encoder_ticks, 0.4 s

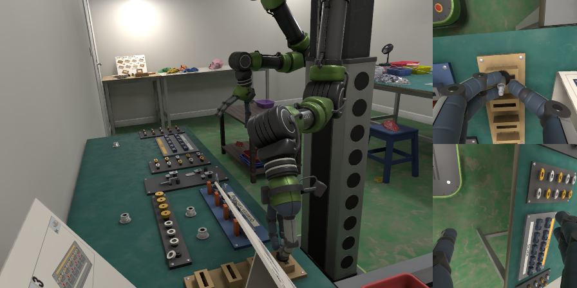R joints -8 -46 143 0 -109 0, 225 -200 122, 47 6 -88, 87 12 47, 126, tips 0 -75 146, 12 74 147, -12 74 147. L joints 36 4 94 -28 -68 -135, 423 532 50, 0 0 -100, 20 98 0, 9, tips 0 13 146, 12 -13 146, -12 -13 147. Torso joints 702. Base. Camera 706 1006 450, -30 -90 -31, -94 33 -6
1956,1529,3673,2048,807,2051,126,0,-75,146,12,74,147,-12,74,147,2461,2093,3115,1735,1269,517,9,0,13,146,12,-13,146,-12,-13,147,702,0,0,2048

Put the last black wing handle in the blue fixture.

1956,1529,3673,2048,807,2051,126,0,-75,146,12,74,147,-12,74,147,2461,2093,3115,1735,1269,517,0,0,7,146,12,-5,147,-12,-5,147,702,0,0,2048
